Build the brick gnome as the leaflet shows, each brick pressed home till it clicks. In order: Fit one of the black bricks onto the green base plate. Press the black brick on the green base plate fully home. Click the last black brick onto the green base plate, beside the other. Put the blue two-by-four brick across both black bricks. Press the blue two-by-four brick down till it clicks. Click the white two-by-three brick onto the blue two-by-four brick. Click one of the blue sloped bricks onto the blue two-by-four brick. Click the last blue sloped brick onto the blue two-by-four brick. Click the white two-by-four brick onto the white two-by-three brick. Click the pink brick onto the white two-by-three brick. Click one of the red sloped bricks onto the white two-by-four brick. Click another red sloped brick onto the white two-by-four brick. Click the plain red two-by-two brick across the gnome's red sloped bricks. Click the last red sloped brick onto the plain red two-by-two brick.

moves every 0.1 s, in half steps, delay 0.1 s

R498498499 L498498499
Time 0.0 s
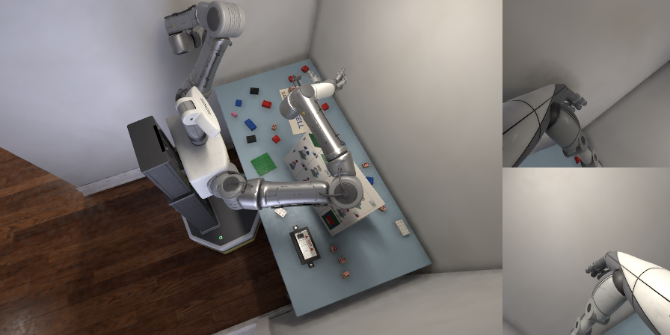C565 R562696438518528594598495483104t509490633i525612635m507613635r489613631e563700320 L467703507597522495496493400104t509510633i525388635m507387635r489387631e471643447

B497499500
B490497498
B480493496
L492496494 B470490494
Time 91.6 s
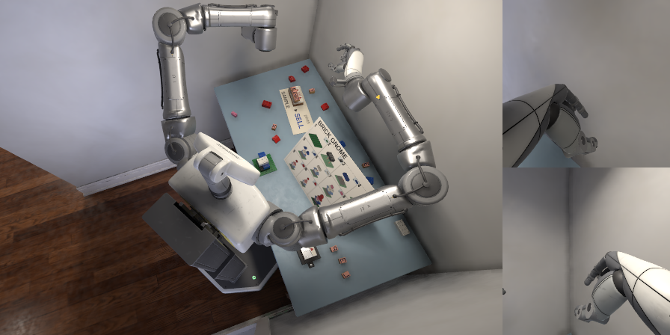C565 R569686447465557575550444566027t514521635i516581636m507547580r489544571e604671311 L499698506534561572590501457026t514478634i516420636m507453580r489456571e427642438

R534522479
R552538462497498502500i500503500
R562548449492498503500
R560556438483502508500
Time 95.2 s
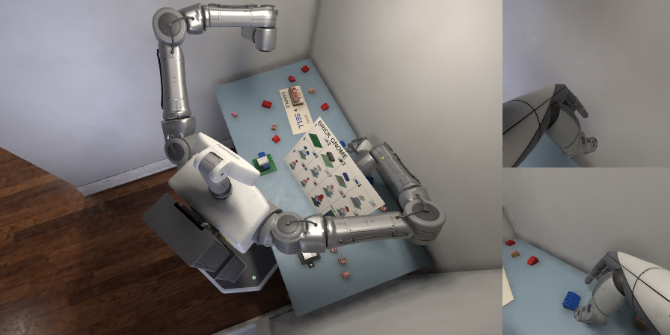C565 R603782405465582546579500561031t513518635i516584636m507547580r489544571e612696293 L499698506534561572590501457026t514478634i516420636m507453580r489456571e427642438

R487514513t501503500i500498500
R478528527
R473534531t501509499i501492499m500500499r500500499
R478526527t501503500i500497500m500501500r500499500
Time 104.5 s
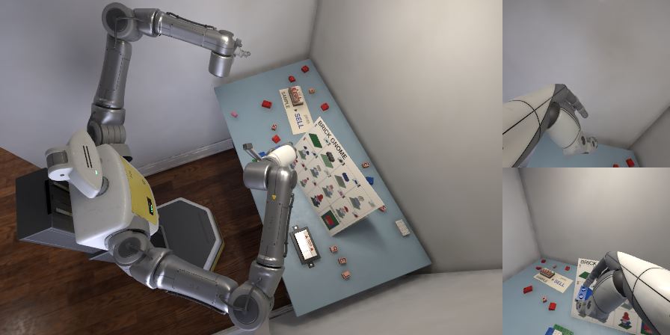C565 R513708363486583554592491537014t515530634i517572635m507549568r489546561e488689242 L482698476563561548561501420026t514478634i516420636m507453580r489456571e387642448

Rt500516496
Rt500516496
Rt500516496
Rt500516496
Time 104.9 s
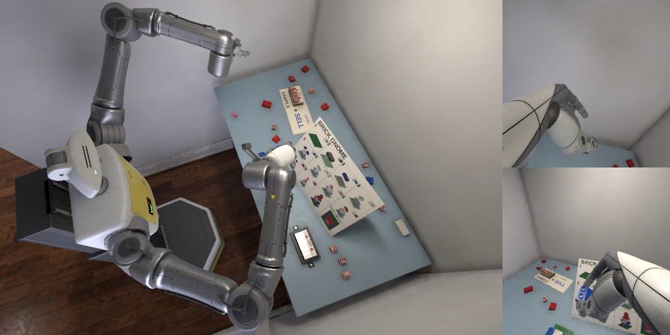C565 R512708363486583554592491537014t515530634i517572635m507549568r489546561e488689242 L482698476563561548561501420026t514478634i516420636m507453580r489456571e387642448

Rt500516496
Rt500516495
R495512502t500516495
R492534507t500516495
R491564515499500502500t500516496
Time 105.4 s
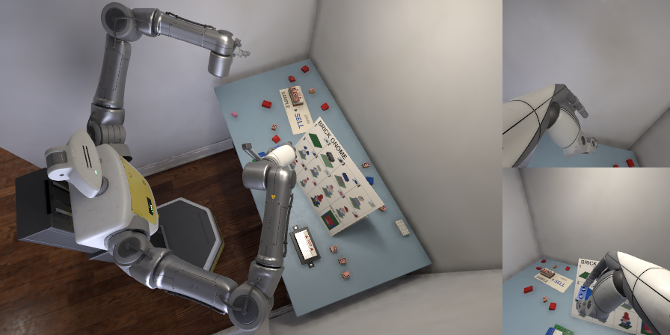C565 R512710364486583554592491537014t515530634i517572635m507549568r489546561e488691242 L482698476563561548561501420026t514478634i516420636m507453580r489456571e387642448

R488586521500502504500t500516496
R484600526500502504500t500516496
R483604527500502504500t500516496
R483604527500502504500t500516496
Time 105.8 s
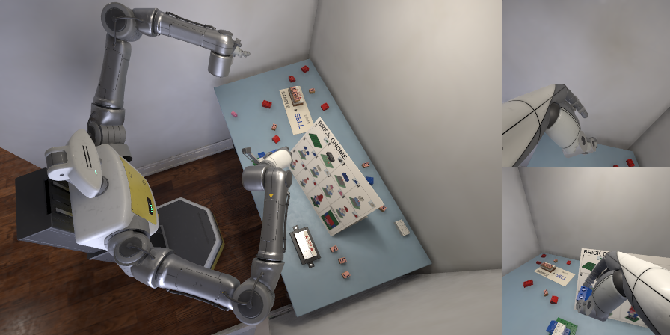C565 R510728368485583554593493536014t515530634i517572635m507549568r489546561e490700246 L482698476563561548561501420026t514478634i516420636m507453580r489456571e387642448

R484606526500502504500t500516496
R485606524t500516495
R485606522498502504500t500516495
R487604518498502504500t500516495
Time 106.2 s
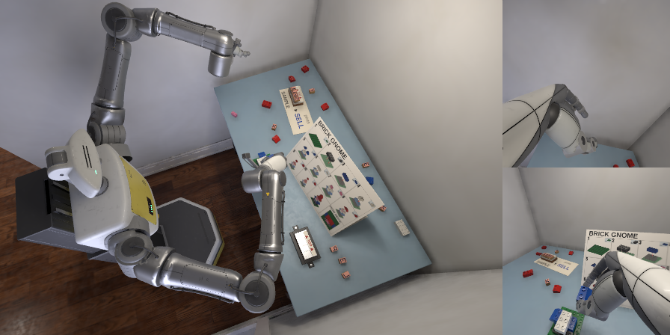C565 R507750374483582554593496536014t515530634i517572635m507549568r489546561e492712251 L482698476563561548561501420026t514478634i516420636m507453580r489456571e387642448

R490600517500502504500t499516496
R491582514t499516496
R492558512t499516496
R494532508t499516496
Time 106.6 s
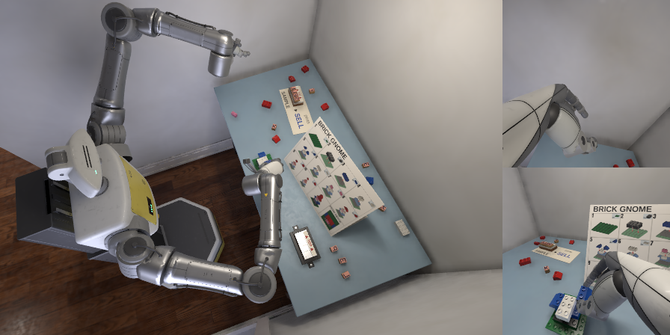C565 R505769377481582554594499535014t515530634i517572635m507549568r489546561e492723254 L482698476563561548561501420026t514478634i516420636m507453580r489456571e387642448

R496514505t499516496
Rt499516495
R499500497t499516495
Rt499516495
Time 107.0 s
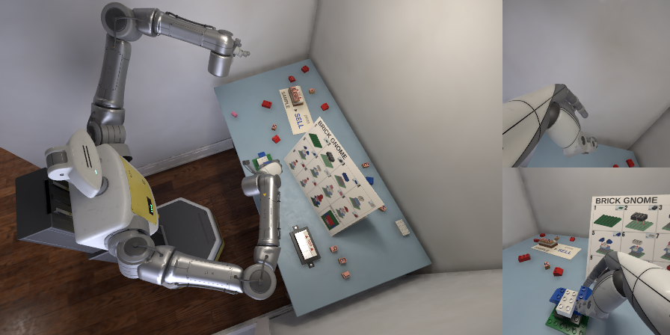C565 R504772378481582554594499535014t515530634i517572635m507549568r489546561e492724255 L482698476563561548561501420026t514478634i516420636m507453580r489456571e387642448

Rt499516496
Rt500517495i503483495
R495500502499500502500t500521494i503479494
R491504505498500504500t500522493i503479493
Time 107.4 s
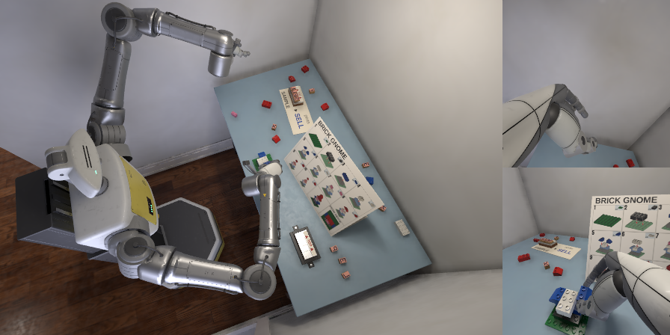C565 R504772378481582554594499535014t515530634i517572635m507549568r489546561e492724255 L482698476563561548561501420026t514478634i516420636m507453580r489456571e387642448

R491514505t500522493i502478493
R494524504t501522493i503479493
R497524503t501522494
R500516504t500521494i503480494
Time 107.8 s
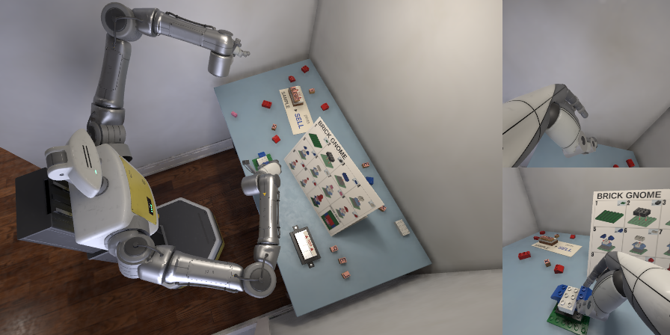C565 R503776379480582553594501535014t515530634i517572635m507549568r489546561e491727257 L482698476563561548561501420026t514478634i516420636m507453580r489456571e387642448

R500508504t500521494
R499506502t500520494i502481494
R500504500t500519494i502482494
R500502500t500519494
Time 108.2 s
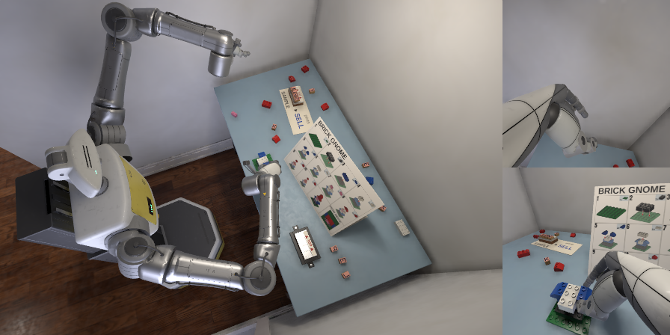C565 R504778380480582553594501535014t515530634i517572635m507549568r489546561e491728257 L482698476563561548561501420026t514478634i516420636m507453580r489456571e387642448

R498502499t500522493i503478493
Rt501523493
R496504498t501523493
R498506499t501523493
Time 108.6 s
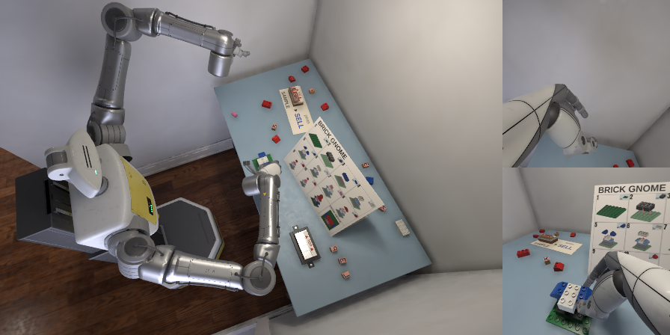C565 R504778380480582553594501535014t515530634i516572635m507549568r489546561e491728257 L482698476563561548561501420026t514478634i516420636m507453580r489456571e387642448

R498508499t501523493
R498510499t501523493
R496510498t501523493
Rt500523493
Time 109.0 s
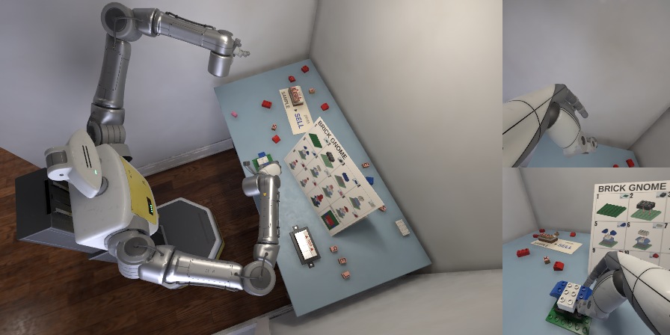C565 R504779380480582554594500535014t515530634i516572635m507549568r489546561e491729257 L482698476563561548561501420026t514478634i516420636m507453580r489456571e387642448

Rt500523493
R498508499t500522493
Rt500520494i503480494
R498504499t500509498i502491498
R498498499t500499500i500501500
hold
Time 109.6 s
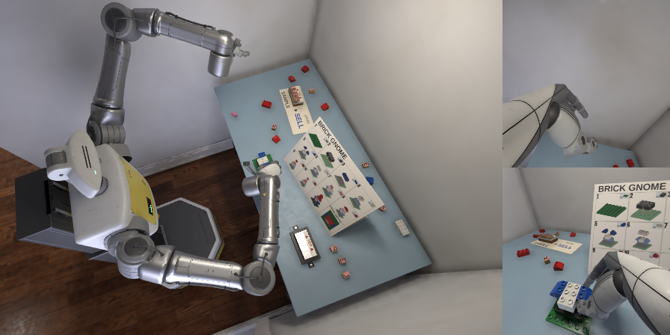C565 R504779380480582553594501535015t515529634i517573635m507549568r489546561e491729258 L482698476563561548561501420026t514478634i516420636m507453580r489456571e387642448

R498498499
Rt500500499i500501500
R496496498t500499500i500502500
R496482498502500501500t499494500i500506500m500499502r500499502
R496460498501500503500t499493500i500506500m500499506r500498505
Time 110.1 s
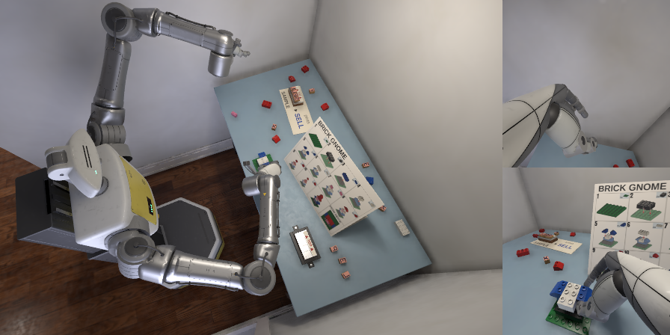C565 R503779380480582553594501535019t515527634i516576635m507548568r489546561e491728257 L482698476563561548561501420026t514478634i516420636m507453580r489456571e387642448

R473452492501498512500t499495500i500504500m500498508r500499506
R440460481502498523500i500501500m500499508r500499506
R417474475505498531500m499500506r500499505
R409488473505496536500r500499504
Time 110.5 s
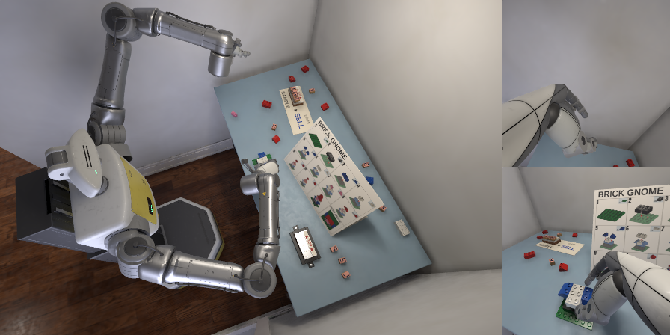C565 R496771378471579554593510535026t514521634i516581635m507546577r489544568e491725254 L482698476563561548561501420026t514478634i516420636m507453580r489456571e387642448

R409496473506494538500
R406502474506494540500m500500501
R406504474506496540500e488520473
R406508474506496540500
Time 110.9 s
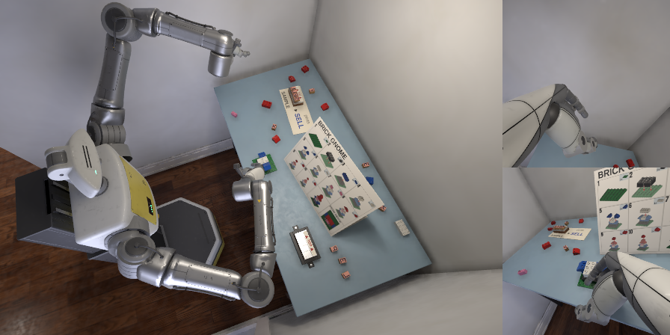C565 R476770373450566556587532539026t514521634i516581635m506547580r489544571e489728248 L482698476563561548561501420026t514478634i516420636m507453580r489456571e387642448

R405512476506494540500
R406518479506494540500
R406524483506496540500
R406530485506496540500
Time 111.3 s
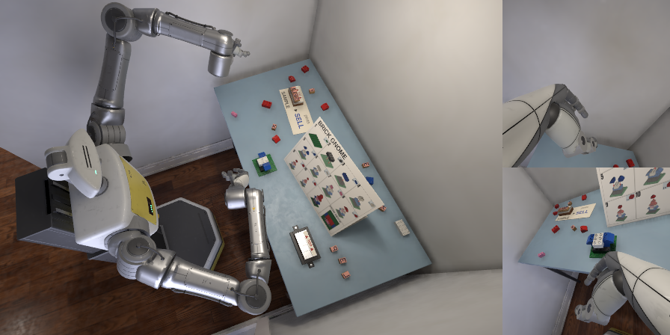C565 R457772369433548557574553542026t514521634i516581635m507547580r489544571e485737243 L482698476563561548561501420026t514478634i516420636m507453580r489456571e387642448

R408538490506494540500
R410544494506494538500
R416552501505496537500
R419560504505496537500
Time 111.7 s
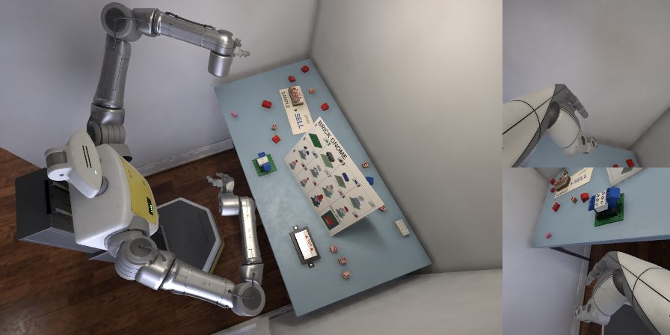C565 R438779367421526556556569547026t514521634i516581635m507547580r489544571e478751242 L482698476563561548561501420026t514478634i516420636m507453580r489456571e387642448

R422566506506496538500
R422566506506496538500
R422564501505498537500
R418562495505498537500
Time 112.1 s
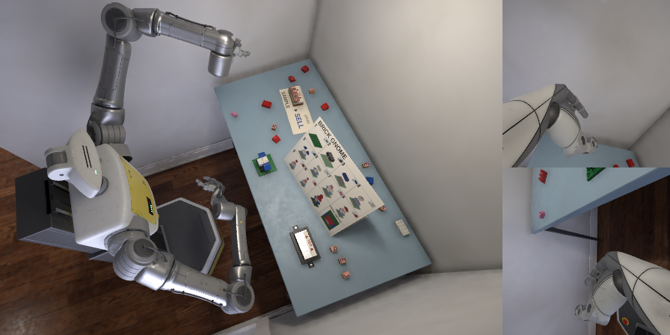C565 R422792369416501554534579551026t514521634i516581635m507547580r489544571e465771242 L482698476563561548561501420026t514478634i516420636m507453580r489456571e387642448

R416556487505498537500
R412550481506496538500
R410542471505496536500
R403536462504498529500
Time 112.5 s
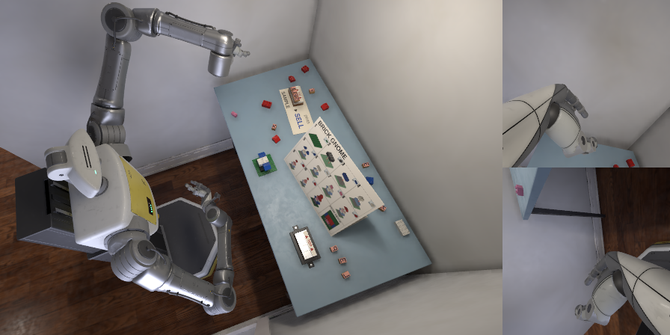C565 R405802366417476551510583555026t514521634i516581635m507547580r489544571e444787238 L482698476563561548561501420026t514478634i516420636m507453580r489456571e387642448

R404530455502498519500
R407524454
R423518462
R441514470500500500500
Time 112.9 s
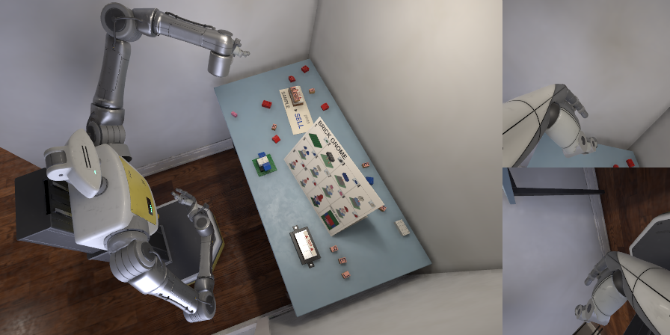C565 R386807357420466550500583556026t514521634i516581635m507547580r489544571e428791231 L482698476563561548561501420026t514478634i516420636m507453580r489456571e388642448

R466508482
R485502491
hold
hold
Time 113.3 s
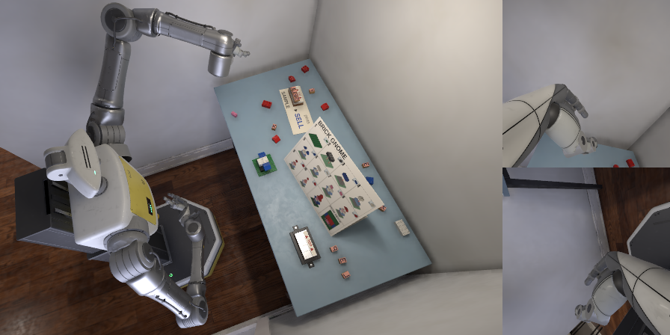C565 R380809354420466550500583556026t514521634i516581635m507547580r489544571e425792229 L482698476563561548561501420026t514478634i516420636m507453580r489456571e388642448

hold
B501500497
B504501490
B508502481
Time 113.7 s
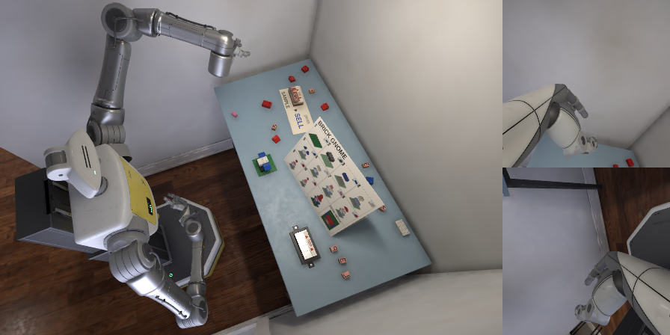C565 R381809354421466551501583556026t514521634i516581635m507547580r489544571e424792228 L483698475563561548560501420026t514478634i516420636m507453580r489456571e389642448

B513503471
B517503462
B520503454
B523504446
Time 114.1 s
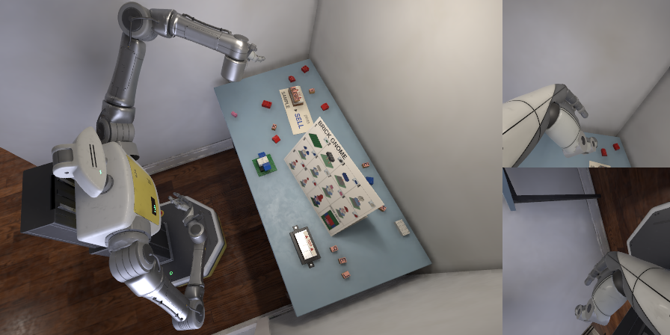C565 R390809355427466559506583555026t514521634i516581635m507547580r489544571e420792225 L504698465568561541551501414026t514478634i516420636m507453580r489456571e408642448

B527505438
B530505431
B532505426
B534505421
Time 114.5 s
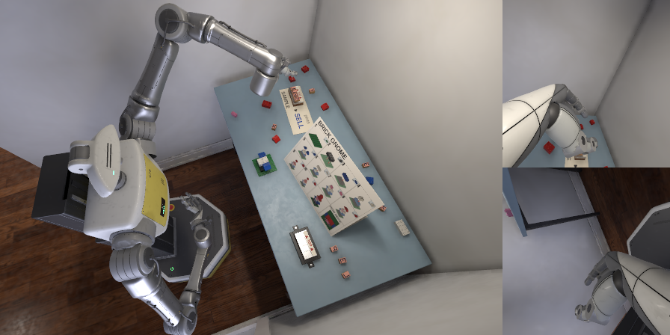C565 R406809354439466572517583553026t514521634i516581635m507547580r489544571e412792221 L539698440574561527534501406026t514478634i516420636m507453580r489456571e441642441

B536505417
B537505415
B537506414
B537506413
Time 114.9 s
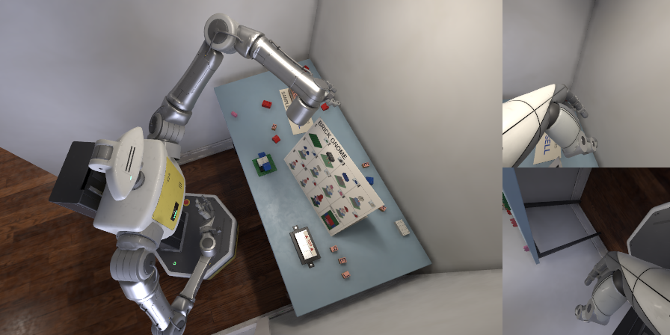C565 R426809348458466584529583548026t514521634i516581635m507547580r489544571e400792217 L576698400579561509511501401026t514478634i516420636m507453580r489456571e481642424

B537505413
B537505415
B536505418
B534505421
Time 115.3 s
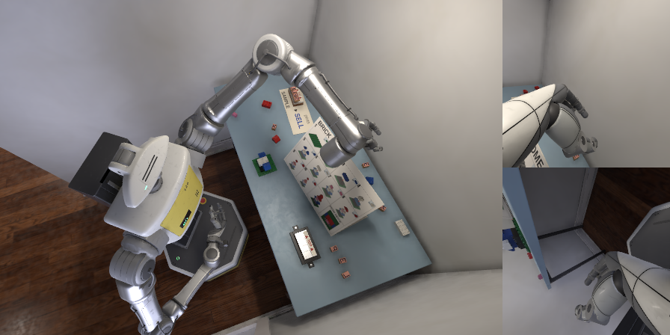C565 R444809337479466592539583539026t514521634i516581635m507547580r489544571e387792217 L602698351578561490487501401026t514478634i516420636m507453580r489456571e516642398

B532505426
B529505432
B526505439
B523504447
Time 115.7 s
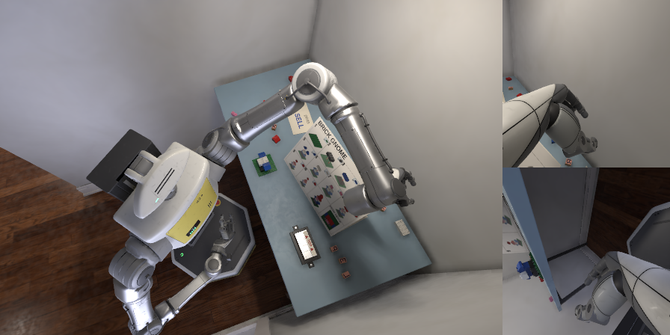C565 R457809325498466594546583531026t514521634i516581635m507547580r489544571e377792219 L614698308575561475467501405026t514478634i516420636m507453580r489456571e539642371

B520504455
B516503463
R498500501 B512502472
B508501482
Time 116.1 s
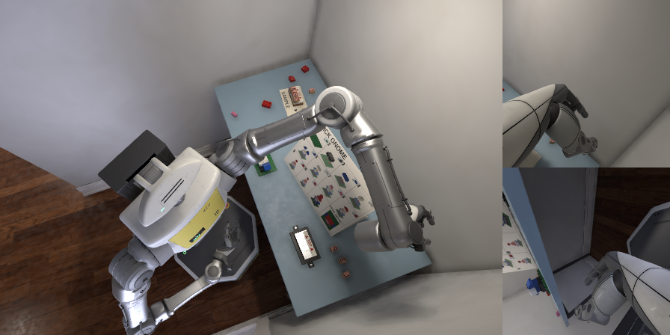C565 R463809318508466594549583526026t514521634i516581635m507547580r489544571e372792220 L618698283572561467457501410026t514478634i516420636m507453580r489456571e550642354

B504501491
hold
hold
hold
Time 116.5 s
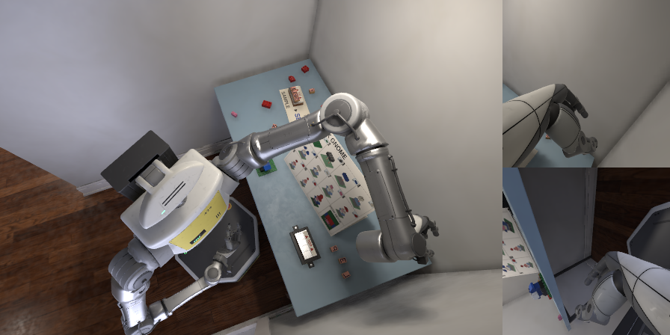C565 R463809317510466594550583525026t514521634i516581635m507547580r489544571e371792221 L618698280571561465456501410026t514478634i516420636m507453580r489456571e551642352

hold
hold
hold
hold
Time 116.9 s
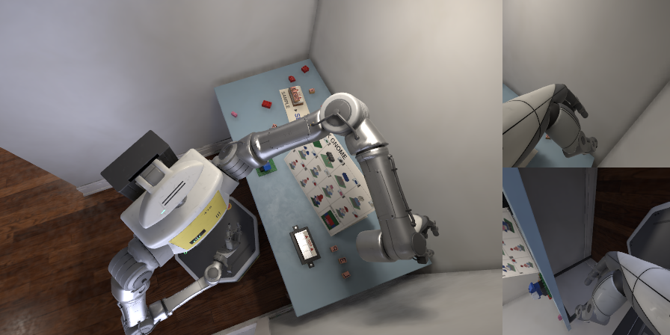C565 R463809317510466594550583525026t514521634i516581635m507547580r489544571e371792221 L618698280571561465456501410026t514478634i516420636m507453580r489456571e551642352

L508516507500498500500t500501500i500499500
L523536512500494500500t499505500i500496500
L538562518500486500500t499508500i500492500
L547576524501480502500t498510500i500490500
L551586528504476502500t498511500i500489500
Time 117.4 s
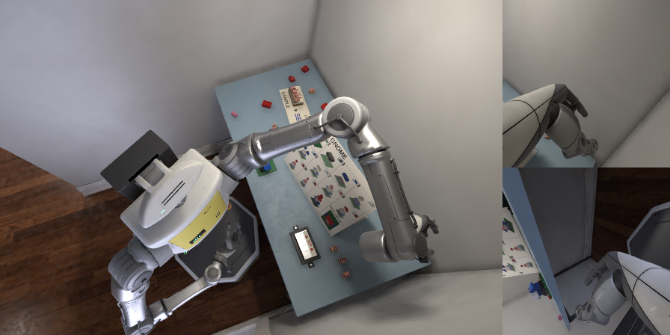C565 R463809317510466594550583525026t514521634i516581635m507547580r489544571e371792221 L623707283573561470462501408035t513484634i516414636m507453580r489456571e555648348

L550586534504474502500t498511500i500490500
L548584541503474500500t499509500i500491500e537566470
L545584546501474502500e537570478
L544584552501474502500
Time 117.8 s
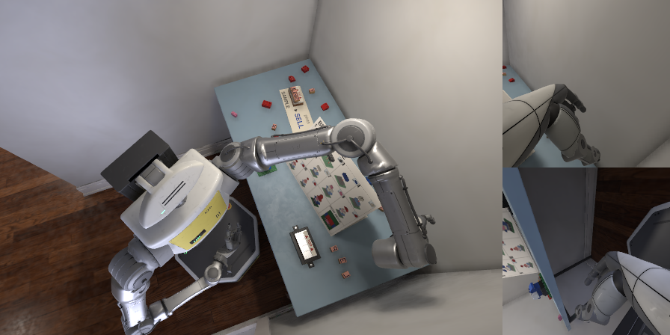C565 R463809317510466594550583525026t514521634i516581635m507547580r489544571e371792221 L634725290576563485479503402054t511497634i516401636m507453580r489456571e562660342

L538586551500474500500
L525590544499472498500
L512596537499472498500
L496602524499474498500
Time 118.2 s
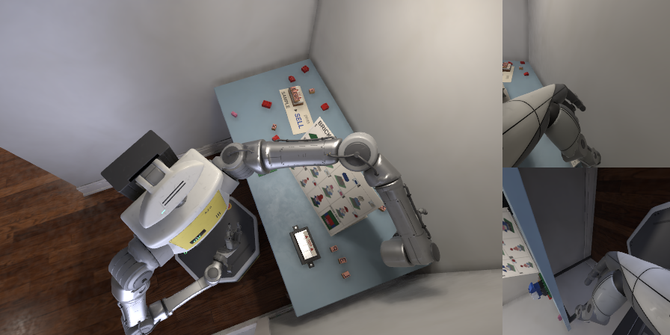C565 R463809317510466594550583525026t514521634i516581635m507547580r489544571e371792221 L642744301578563500499502400056t511498634i516399636m507453580r489456571e567673337

L480604513497474497500
L467604503499472496500
L459600497499472496500
L462598494498474497500
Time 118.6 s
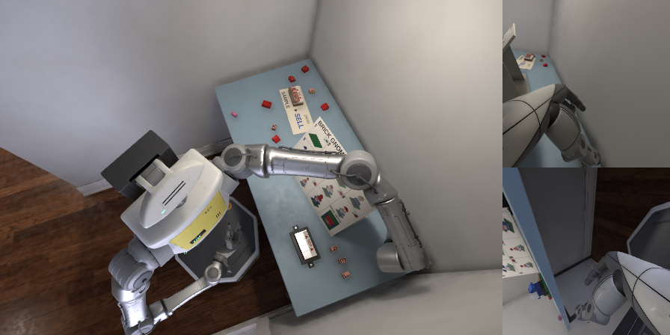C565 R464809317510466594550583525026t514521634i516581635m507547580r489544571e371792221 L638765304578561515518501402056t511498634i516399636m507453580r489456571e569690327

L471590495497478497500
L494570502499484498500
L513544507500490500500
L515518509
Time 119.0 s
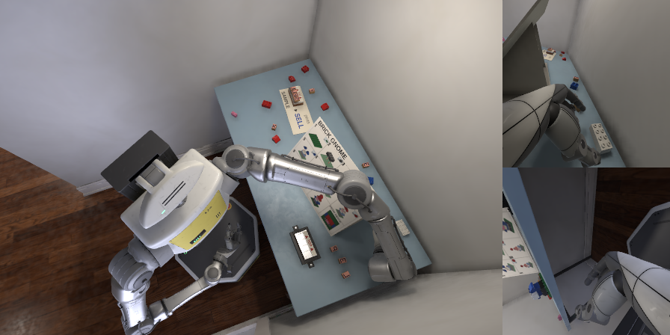C565 R464809317510466594550583525026t514521634i516581635m507547580r489544571e371792221 L634782304576560526532500405056t511498634i516399636m507453580r489456571e569704321

hold
hold
L499496498
hold
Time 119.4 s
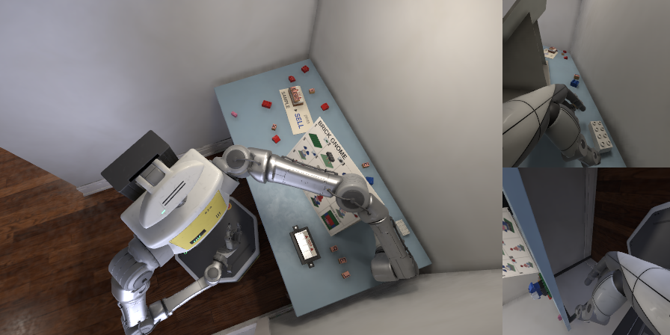C565 R463809317510466594550583525026t514521634i516581635m507547580r489544571e371792221 L636784304575560526533500406056t511498634i516399636m507453580r489456571e569705321

hold
L516512507t500499500
L534524514t501496500i500504500
L541530516
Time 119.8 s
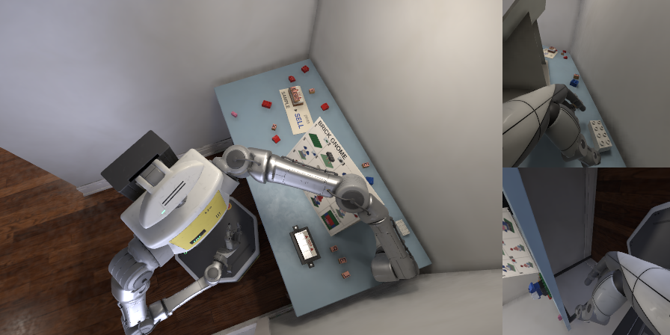C565 R463809317510466594550583525026t514521634i516581635m507547580r489544571e371792221 L638785305575560526533500406055t511498634i516399636m507453580r489456571e569708320

L535524515t501496500
L524516511t501496500i500503500
L515508509499500498500i500504500
L507504505
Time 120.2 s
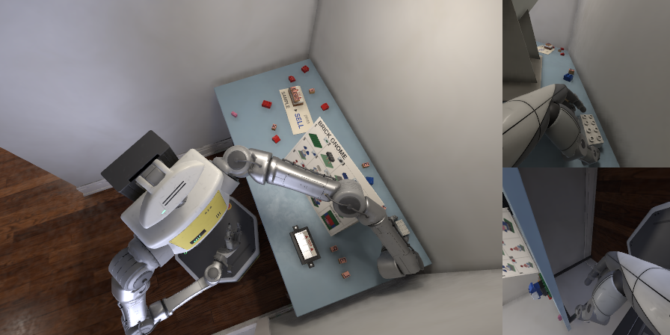C565 R464809317510466594550583525026t514521634i516581635m507547580r489544571e371792221 L645790307575560526533500406047t512492634i516405636m507453580r489456571e568714319

Lt500495500i500503500
Lt500499500i500500499
Lt500498500i500502500
Lt500492500i500508500m500500498r500500499
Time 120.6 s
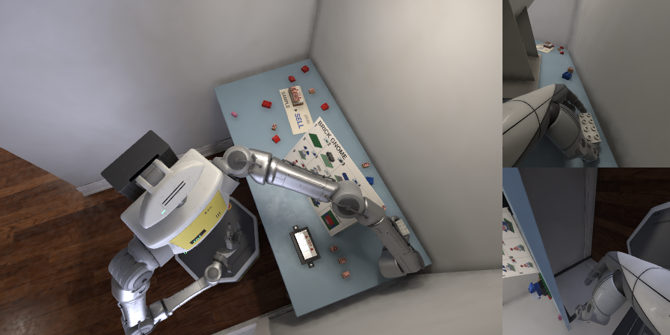C565 R463809317510466594550583525026t514521634i516581635m507547580r489544571e371792221 L646791308575560526533500406043t512489634i516407635m507453580r489456571e568715319

Lt500498500i500503500m500499500r500500501
Lt500502500m500500501
Lt500495500i501507500m499500500r500501500
Lt500487499i501513499m500500496r500500497
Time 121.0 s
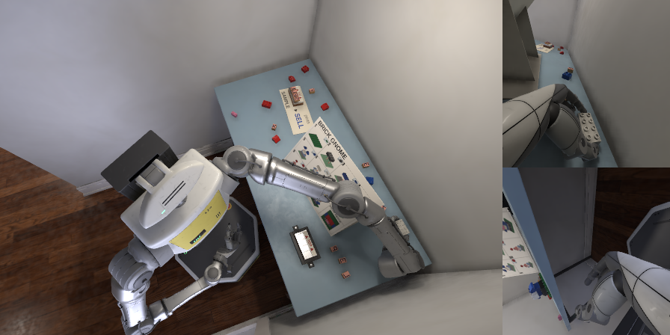C565 R463809317510466594550583525026t514521634i516581635m507547580r489544571e371792221 L646791308575560526533500406041t512489634i516410635m507453580r489456571e568715319

Lt501482498i501517498m500500496
Lt501483498m500500497r500500497
Lt501482498i501517498m500500497r500500497
Lt501483498m500500497r500500497
